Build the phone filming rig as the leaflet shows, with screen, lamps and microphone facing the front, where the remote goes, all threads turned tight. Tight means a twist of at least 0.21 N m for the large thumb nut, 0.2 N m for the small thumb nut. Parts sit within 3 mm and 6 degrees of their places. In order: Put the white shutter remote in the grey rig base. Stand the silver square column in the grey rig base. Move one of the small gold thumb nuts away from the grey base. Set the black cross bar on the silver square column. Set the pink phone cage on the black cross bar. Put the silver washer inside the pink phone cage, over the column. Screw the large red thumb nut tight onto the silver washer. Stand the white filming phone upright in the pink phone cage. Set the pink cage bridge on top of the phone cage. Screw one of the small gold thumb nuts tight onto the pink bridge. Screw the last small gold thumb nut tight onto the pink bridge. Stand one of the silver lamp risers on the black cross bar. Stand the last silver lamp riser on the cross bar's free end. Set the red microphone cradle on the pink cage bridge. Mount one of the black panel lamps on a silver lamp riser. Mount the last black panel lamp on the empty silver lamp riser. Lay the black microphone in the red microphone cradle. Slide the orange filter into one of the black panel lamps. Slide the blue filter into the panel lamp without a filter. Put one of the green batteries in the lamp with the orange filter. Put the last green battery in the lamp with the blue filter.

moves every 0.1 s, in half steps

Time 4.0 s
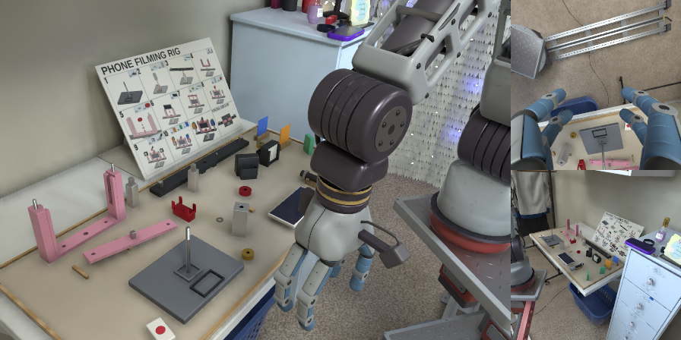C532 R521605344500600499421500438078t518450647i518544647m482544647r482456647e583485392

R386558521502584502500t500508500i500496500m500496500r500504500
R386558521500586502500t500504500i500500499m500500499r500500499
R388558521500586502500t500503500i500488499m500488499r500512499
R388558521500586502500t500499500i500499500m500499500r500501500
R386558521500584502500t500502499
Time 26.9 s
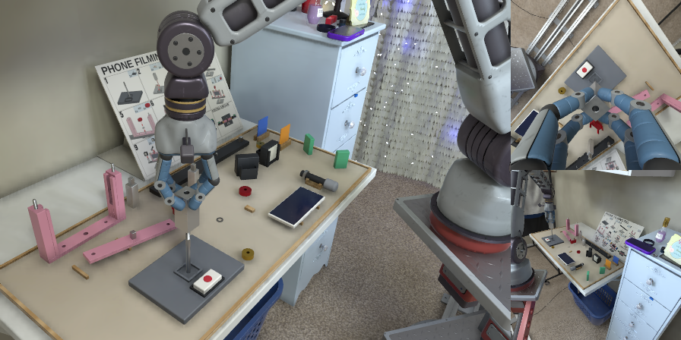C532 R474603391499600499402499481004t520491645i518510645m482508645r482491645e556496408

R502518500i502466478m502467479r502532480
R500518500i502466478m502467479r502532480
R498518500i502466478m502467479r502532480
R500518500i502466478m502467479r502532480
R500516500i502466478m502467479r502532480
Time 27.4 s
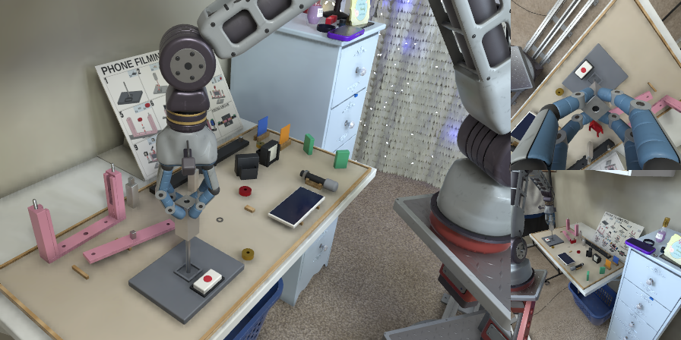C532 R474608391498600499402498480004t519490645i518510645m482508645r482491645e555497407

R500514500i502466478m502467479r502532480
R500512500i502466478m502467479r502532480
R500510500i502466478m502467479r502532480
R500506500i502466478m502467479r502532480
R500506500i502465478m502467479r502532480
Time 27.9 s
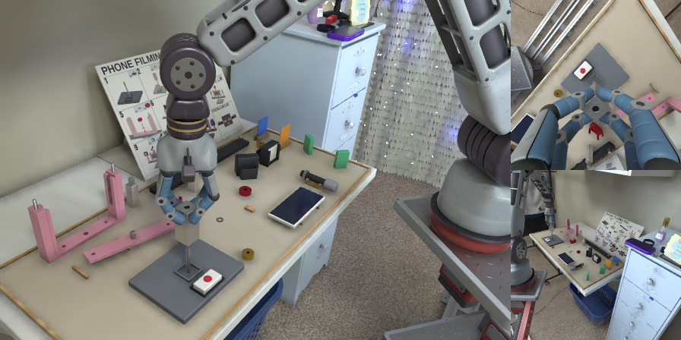C532 R474610391498600499402498480004t519490645i518510645m482508645r482491645e554498407

Ri502465477m502467478r502531480
Ri502465478m502467479r502531481
Ri502466478m502467479r502531481
Ri502466478m502467479r502531481
Ri502465477m502467478r502531480
Ri502465477m502467478r503531480
R500502500i502465478m502467479r503531481
R500498500i502466478m503467479r503531481
R500494500i503465477m503467478r503532480
R500494500500502502500i503465477m503467478r503532480
Ri503465477m503467478r503532480
R500500500i503465477m503467478r503531480
Ri503465477m503467478r503531480
Ri503465477m503467478r503531480
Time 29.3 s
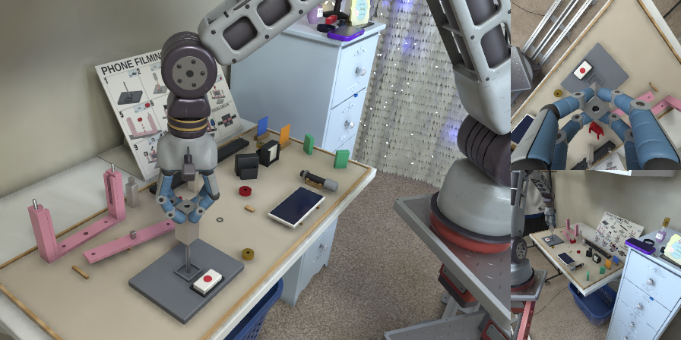C532 R474610392498600499402498481004t519490645i518510645m482508645r482491645e554497407

Ri503465477m503467478r503531480
Ri503465477m503467478r503532480
Ri503465477m503467478r503531480
R500500500500498498500t497523486i503465477m503467478r503531480
R502500500i503465477m503467478r503531480
Ri503465477m503467478r503531480
R502498500i503465477m503467478r503531481
Ri503465477m503467478r503531481
Ri503465477m503467478r503531481
Ri503465477m503467478r503531481
Ri503465477m503467478r503531481
R500498502498500500500i503465477m503467478r503531481
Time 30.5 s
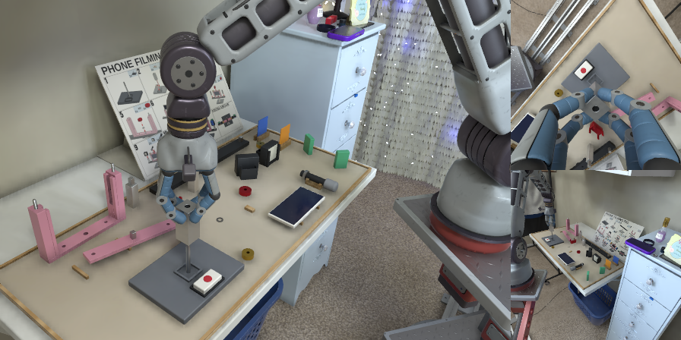C532 R474610392498600500402498480004t519490645i518510645m482508645r482491645e554498407

Ri503465477m503467478r503531481
Ri503465477m503467478r503531481
Ri503465477m503467478r503531481
R500500500i503465477m503467478r503531481
Ri503465477m503467478r503531481
Ri503465477m503467478r503531481
R500500500i503465477m503467478r503531481
R500502500502500500500i503465477m503467478r503531481
R500504500i503465477m503467478r503531481
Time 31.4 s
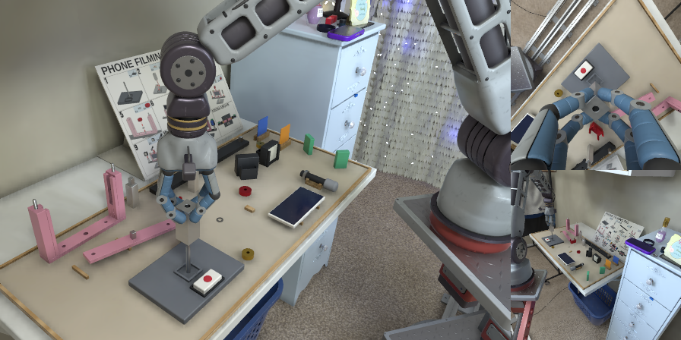C532 R474610392498600499402498480004t519490645i518510645m482508645r482491645e554498408

R500506500i503465477m503467478r503531481
R500506500i503465477m503467478r503531481
Ri503465477m503467478r503531481
Ri503465477m503467478r503531481
Ri503465477m503467478r504531481
Ri503465477m503467478r504531481
Ri503465477m503467478r504530481
Ri503465477m503467478r504530481
R500502500i503465477m503467478r504531481
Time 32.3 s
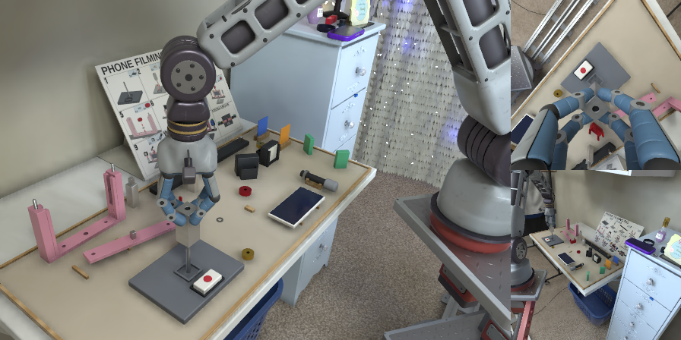C532 R474611392498600500402498480004t519490645i518510645m482508645r482491645e553498407

R500506500i503465477m503467478r504531481
R500512500i503465477m504467478r504531481
R500516500i503465476m504467478r504530481
R500520500i503465476m504467478r504530481
R500522500i503465477m504467478r504531481
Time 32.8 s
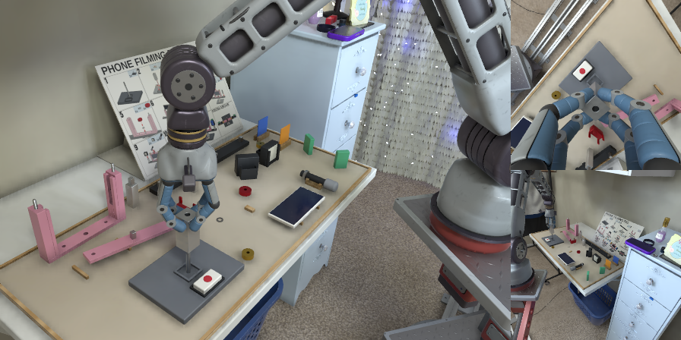C532 R474614392498600500402498480004t519490645i518510645m482508645r482491645e552499407

R500522498i504465477m504467478r504530481
R500522498i504465477m504467478r504530482
R500520500i504465476m504467478r504530481
R500520500i504465477m504467478r504531481
R500520500i504465477m504467478r504531481
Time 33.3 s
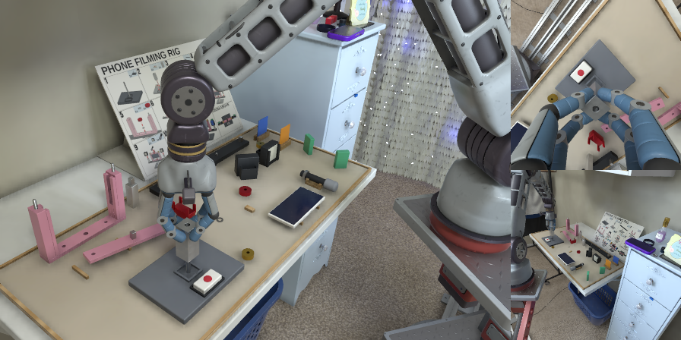C532 R474620392498600500402498480004t519490645i518510645m482508645r482491645e549501407

R500522500i504465477m504467478r504530482
R500522500i504465477m504467478r504530482
R500522500i504465476m504467478r504530481
R500520500i504465477m504467478r504531481
R500520500i504465477m504467478r504531481
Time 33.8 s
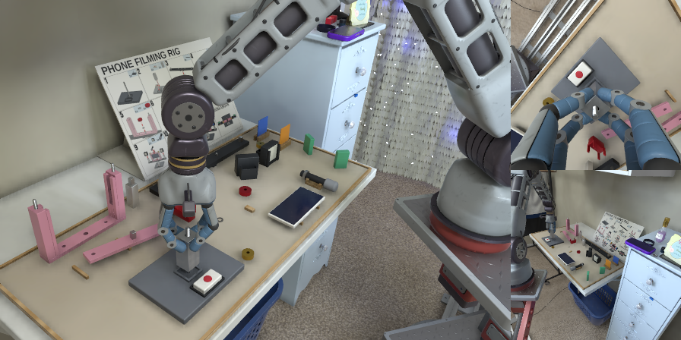C532 R474626392499600500402498480004t519490645i518510645m482508645r482491645e547504406

R500518500i504465476m504467478r504530481
R500514500i504465477m504467478r504530482
R500508500i504465476m504467478r504530481
Ri504465477m504467478r504531481
Ri504465476m504467478r504531481
Ri504465477m504467478r504530482
Ri504465477m504467478r504530482
Ri504465476m504467478r504530481
R500500500i504465476m504467478r504531481
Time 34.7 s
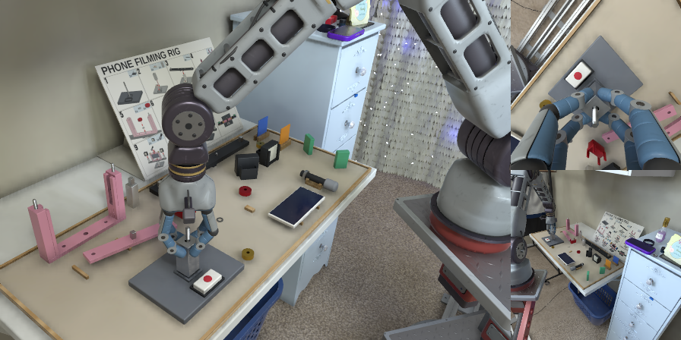C532 R474629392498600500402498480004t519490645i518510645m482508645r482491645e545505406

R500502500i504465476m504467478r504530481
R500504500i504465477m504467478r504530482
R500508500i504465477m504467478r504530482
R502508500i504465476m504467478r504530481
R500510500i504465477m504467478r504530482
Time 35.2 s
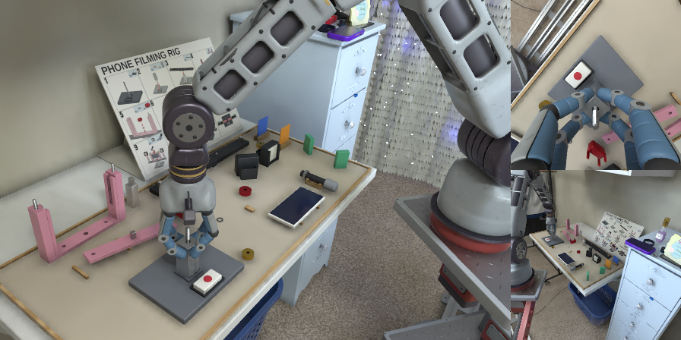C532 R474630392498600499402498480004t519490645i518510645m482508645r482491645e545505406

R500510500i504466477m504467478r504530482
Ri504466477m504467478r504530482
Ri504466478m504468479r504530482
Ri504466478m504468479r504530482
Ri504466478m504468479r504530482
Ri504466478m504468479r504530482
R500508500i504466478m504468479r504530482
R500504498t497524486i504466478m504468479r504530482
R500500498502500498500i504466478m504468478r505530482
R498496498i504466477m504467478r505530482
R498494500i504466477m504467478r505530482
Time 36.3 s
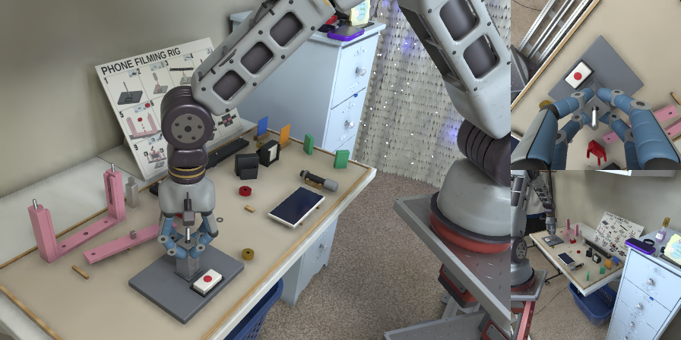C532 R474630391499600500402499480004t519490645i518510645m482508645r482491645e545506405

Ri504466477m504467478r505530482
R500498500i504466478m504467478r505530482
Ri504466478m504467478r505530482
Ri504466478m504467478r505530482
Ri504466477m504467478r505530482
Ri504466477m504467478r505530482
Ri504466478m504467478r505530482
Ri504466478m504467478r505530482
R500500500i504466478m504467478r505530482
R502502500i504466477m504467478r505530482
R502504500i504466477m505467478r505530482
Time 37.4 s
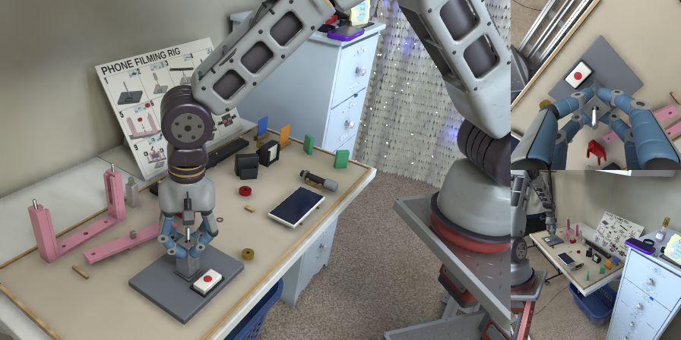C532 R474629391499600500402499480004t519490645i518510645m482508645r482491645e545505405

R502506500i504466478m505467478r505530482
R500506500i504466478m505467478r505530482
R500504500i504466478m505467478r505530482
Ri504466477m505467478r505530482
Ri505466477m505467478r505530482
Ri505466478m505467478r505530482
Ri505466478m505467478r505530482
Ri505466478m505467478r505530482
R500500500i505466478m505467478r505530482
R500502500500502500500i505466478m505467478r505530482
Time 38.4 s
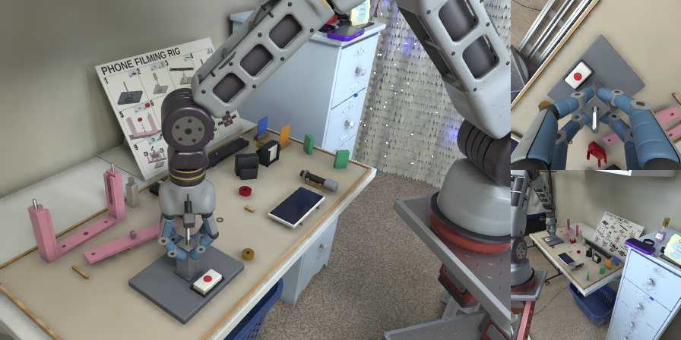C532 R474631391499600500402499480004t519490645i518510645m482508645r482491645e544506405

R498504500i505466478m505467478r505530482
Ri505466478m505467478r505530482
Ri505466478m505467478r505530482
R500502500i505466478m505467478r505530482
Ri505466477m505467478r505530482
Rt498518490i503473485m503474485r503523488
Rt499506497i501490496m501491496r501508497
Rt500499500i500500501m500500501r500500501
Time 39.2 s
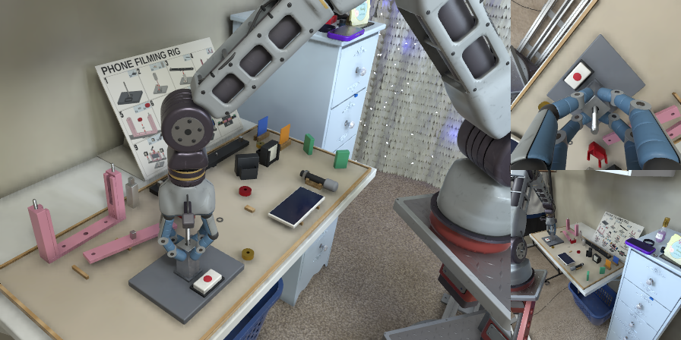C532 R474631391499600500402499481006t519489645i518510645m482508646r482490646e544506405

Ri500501500m500501500r500500499
R500504500r500500499
Rt499500499i500501499m500501499r500500499
Rt499498500i500502500m500502500r500498500
Rt499493500i500507500m500509500r500492500
Rt500489500i500511500m500513500r500489500
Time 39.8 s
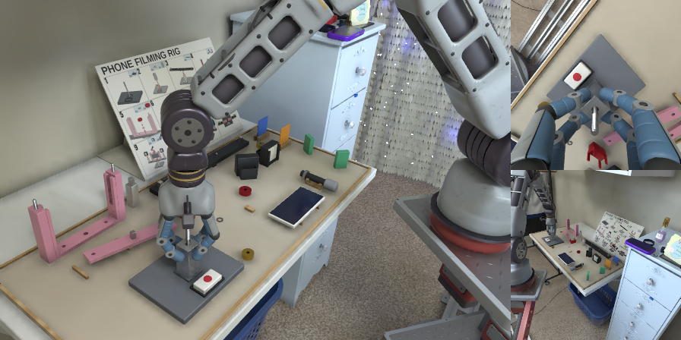C532 R474631391499600500402499481014t519484646i518515646m482513646r482485646e544506405

Rt500491501i500508501r500491501
Rt500497501i500504501m500505501r500496501
Rt500501501
Rr500501500
Rm500499500
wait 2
R500494500t500496500i500503500m500503500r500497500
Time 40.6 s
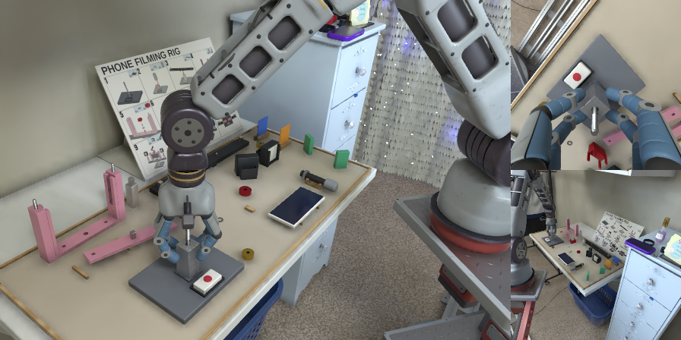C532 R474631391499600500402499481028t519478647i518522646m482522647r482478647e544506405

R500488500i500504500m500504500r500496500
R500474500i500503500
R500462500
R502442500
R504432504500504500500
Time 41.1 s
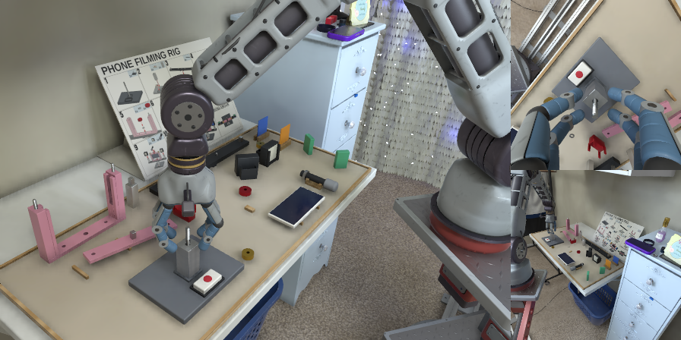C532 R474624391499600500402499481036t519474647i518526646m482526647r482474647e548503406

R517432511500510500500
R532442523502518498500
R553464534504528496500
R565492543506536496500
R574528548508540499500
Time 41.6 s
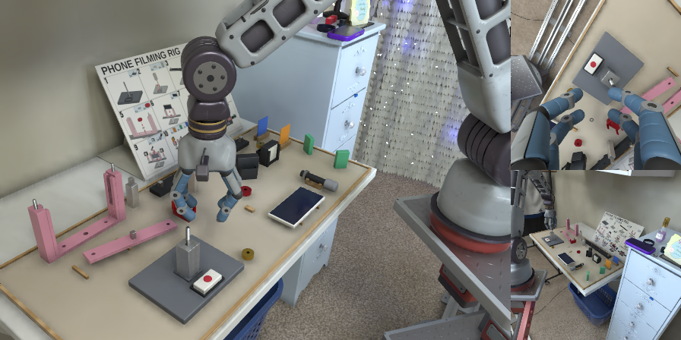C532 R482612397500600502400500496036t519474647i518526646m482526647r482474647e559494409

R576554550510540499500
R571578546508536499500
R561588539506532498500
R548586532506526498500
R536576525506520498500
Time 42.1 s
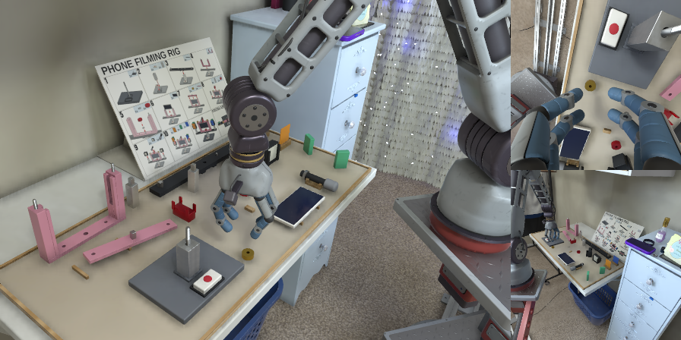C532 R500630409503600508404500529036t519474647i518526646m482526647r482474647e557495412

R523560514504512500500
R513544507502506500500
R506526502
R502516502
hold
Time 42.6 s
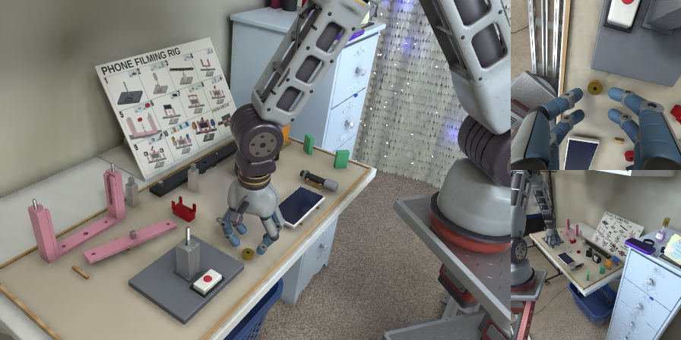C532 R503640411503599510406500535036t519474647i518526646m482526647r482474647e552499411

hold
hold
R500504500
R498510498500498500500
R498518498500496500500
R500522500500494500500
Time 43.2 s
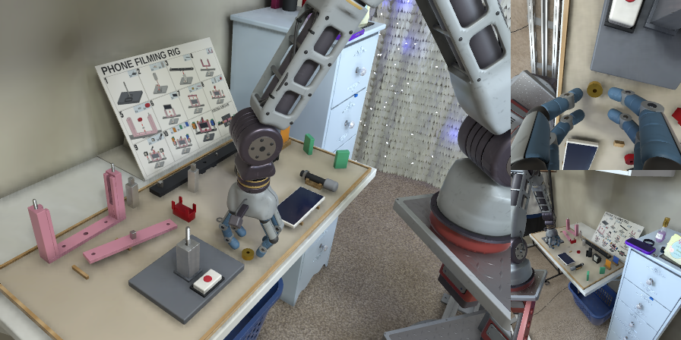C532 R503643411503599510406500534036t519474647i518526646m482526647r482474647e550500411

R500520502
R500514502
hold
hold
hold
Rt500502500i500498500m500498500r500502500
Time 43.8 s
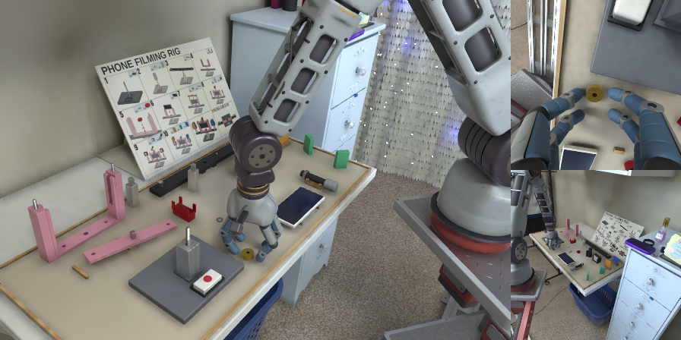C532 R503646411503599510405500532036t519474647i518526646m482526647r482474647e548502411

Rt500506500i500495500m500495500r500505500
Rt500509500i500492500m500491500r500508500
Rt500505500i500495500m500495500r500505500
Rt500506500i500495500m500495500r500505500
Rt500501500i500499500m500495500r500505500
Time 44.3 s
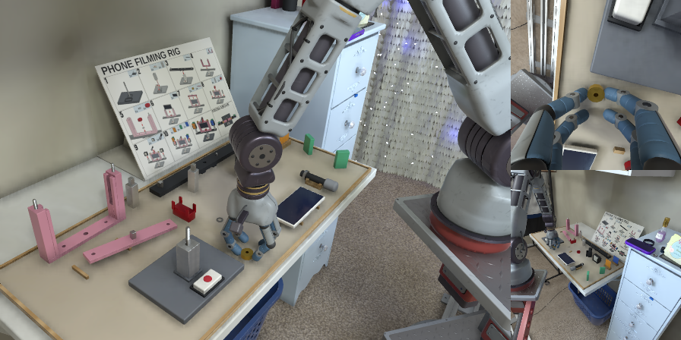C532 R503646411503599510405500532021t519482647i518519647m482518647r482482647e548502411

Rt500504498i500494498m500494498r500505498
Rt500508497i500488496m500490496r500510496
Rt500512495i500483493m500486494r500513494
hold
Rt500513495i500483493m500493497r500507497
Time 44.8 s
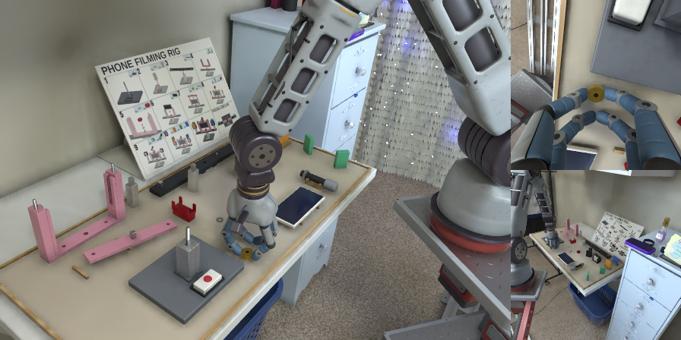C532 R503646411503599510405500532019t519483646i518518646m482506642r482493642e548502411

Ri500483494
Rr500505498
hold
R500498500
R500494500
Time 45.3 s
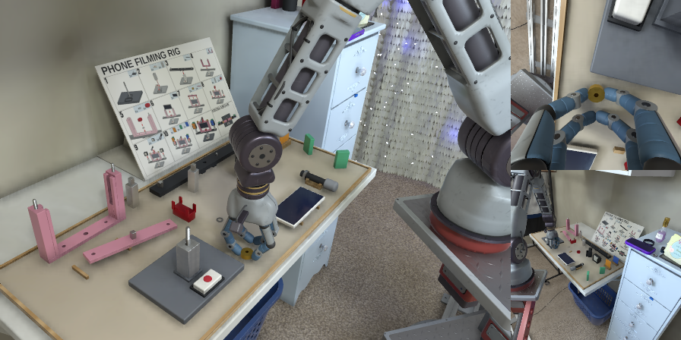C532 R503645411503599510405500532018t519484646i518518646m482506642r482493642e548502411

R504486502
R507476509
R514472521
R523472534
R529482542
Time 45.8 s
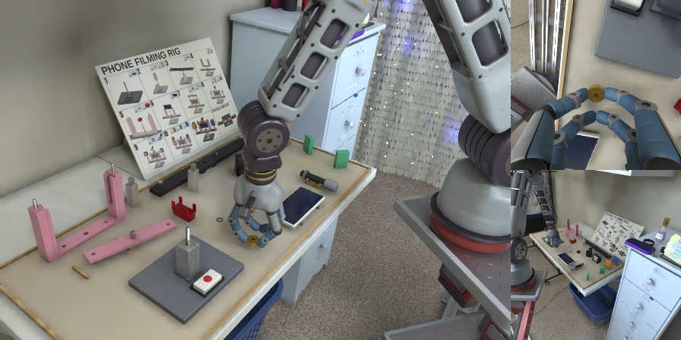C532 R507640416503599510405500532018t519484646i518518646m482506642r482493642e553497413

R531496545502500500500
R525512538
R520518526
R511518515
R504514504
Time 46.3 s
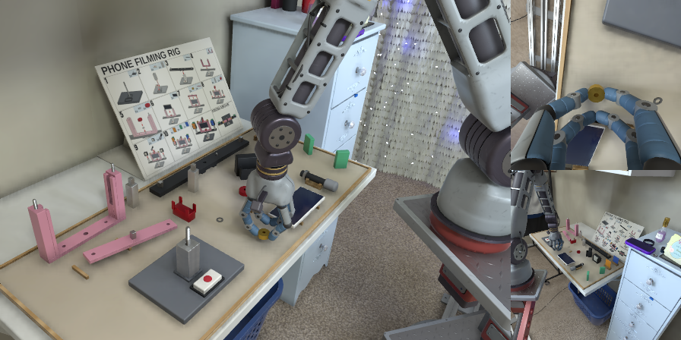C532 R512642423503599511405499532018t519484646i518518646m482506642r482493642e554497418

R500510500
hold
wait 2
R500502500
R500504500
R500508500
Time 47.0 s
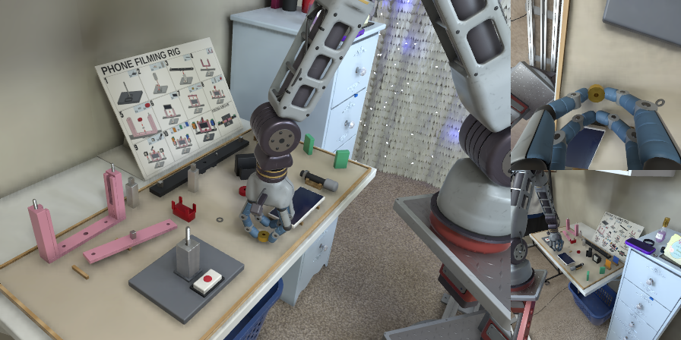C532 R512644423503599511405499532018t519484646i518518646m482506642r482493642e553498418

R500510500
R500510500
R500506500
hold
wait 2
Rt500506498i500491497m500498499r500503499
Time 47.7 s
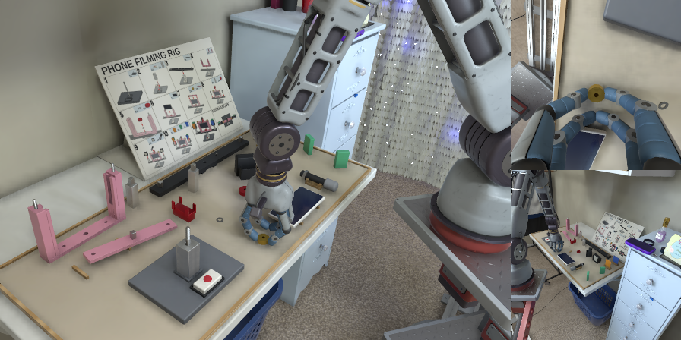C532 R512646423503599511405499532018t519484646i518518646m482506642r482493642e551499418

Rt500499500i500499500m500499500r500501500
Ri500501500m500501500r500499500
hold
Rt500500499i500501500m500501500r500499500
Rt500499500i500501500m500501500r500499500
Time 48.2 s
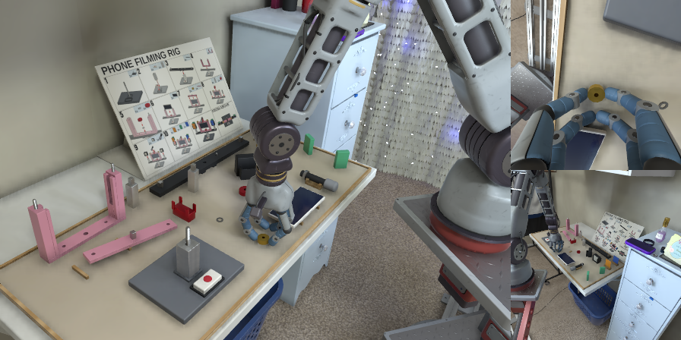C532 R512646423503599511405499532022t519482646i518520647m482507643r482492643e551499418

Rt500495500i500505500m500505501r500494501
Rt500492500i500508499m500514502r500487502
Rt500494500i500506500m500515503r500486503
Ri500502500m500512502r500489502
Rm500507502r500494502
